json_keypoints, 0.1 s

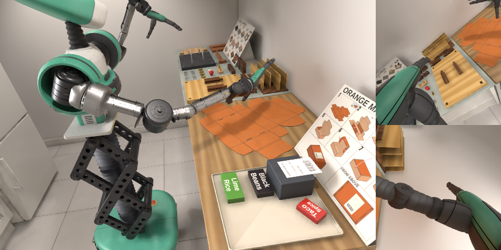R 776 -24 1086, 91 -3 -41, 25 82 51, 96, tips 122 1 32, 27 145 96, 4 153 102, -18 145 97, -39 125 83. L 313 412 1256, 0 0 -100, -100 0 0, 96, tips 17 31 114, 26 -143 97, 4 -153 102, -17 -145 97, -39 -125 83. Base. Camera 375 -978 1549, 0 84 -54, 99 -8 -12
{"right": {"points": [666.4, -20.8, 1134.9, 761.1, -71.8, 1056.3, 790.5, 23.5, 1115.4], "thumb": [121.9, 0.7, 31.6], "index": [27.1, 144.8, 95.6], "middle": [4.5, 153.5, 102.3], "ring": [-17.5, 144.6, 97.2], "little": [-38.7, 125.1, 82.8]}, "left": {"points": [312.3, 411.9, 1376.3, 254.6, 412.5, 1256.2, 370.6, 412.3, 1256.5], "thumb": [16.7, 31.0, 114.1], "index": [26.5, -143.3, 96.5], "middle": [4.4, -153.1, 102.0], "ring": [-17.4, -144.9, 97.4], "little": [-38.6, -125.1, 83.0]}, "base": [0.0, 0.0, 0.000]}

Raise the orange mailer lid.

{"right": {"points": [690.3, -67.8, 1091.1, 733.1, -117.0, 974.9, 805.9, -44.6, 1029.0], "thumb": [121.8, 0.3, 32.2], "index": [26.5, 145.4, 95.0], "ring": [-17.9, 144.5, 97.5], "little": [-38.3, 124.7, 83.7]}, "left": {"points": [312.0, 412.0, 1376.4, 254.3, 412.6, 1256.2, 370.3, 412.5, 1256.5], "thumb": [16.7, 31.2, 114.0], "index": [26.4, -144.2, 96.2], "middle": [4.4, -152.9, 101.9], "ring": [-17.3, -144.9, 97.4], "little": [-38.7, -125.4, 82.8]}, "base": [0.0, -0.1, 0.000]}
